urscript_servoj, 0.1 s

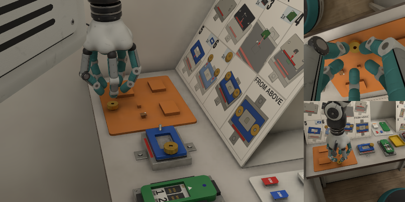R joints -11 59 96 0 25 49, 577 100 64, -1 0 -100, 79 -62 -1, 35, tips 0 -26 147, 24 -8 147, 14 21 146, -15 20 147, -24 -8 147. Torso joints 851. Camera -45 -233 427, 81 31 -50, 36 -93 -1
servoj([-0.1890, 1.0259, 1.6839, 0.0050, 0.4363, 0.8477])
rq_move(199)
set_thumb([0.000, -0.026, 0.147])
set_index([0.024, -0.008, 0.147])
set_middle([0.014, 0.021, 0.146])
set_ring([-0.015, 0.020, 0.147])
set_little([-0.024, -0.008, 0.147])
set_torso([0.851])

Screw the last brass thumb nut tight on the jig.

servoj([-0.1889, 1.0373, 1.6780, 0.0084, 0.4287, 0.8323])
rq_move(198)
set_middle([0.015, 0.021, 0.146])
set_little([-0.024, -0.008, 0.146])
